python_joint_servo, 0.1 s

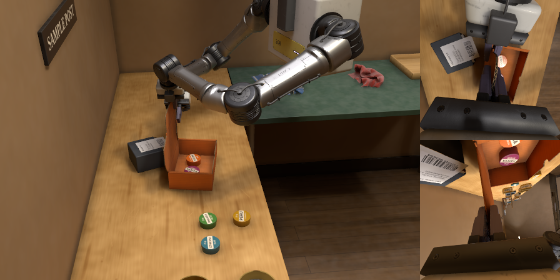R joints 20 41 -39 111 67 -47 -28, 479 -136 178, 36 72 -59, -89 45 0, 6. L joints 67 6 -75 81 -100 84 -47, 496 -108 257, -16 -31 -94, -89 46 0, 2. Torso joints 470. Base. Camera 936 1308 985, -33 -79 -51, -92 39 -2
right.servo_j([0.349, 0.723, -0.685, 1.933, 1.167, -0.828, -0.482])
right.gripper.move(0.006)
left.servo_j([1.168, 0.099, -1.309, 1.413, -1.749, 1.467, -0.816])
left.gripper.move(0.002)
torso.move(0.470)
base.move(0.000, 0.000, 0.000)

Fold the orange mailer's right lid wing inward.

right.servo_j([0.378, 0.678, -0.703, 1.907, 1.136, -0.844, -0.463])
right.gripper.move(0.000)
left.servo_j([1.167, 0.130, -1.303, 1.422, -1.742, 1.465, -0.823])
left.gripper.move(0.000)
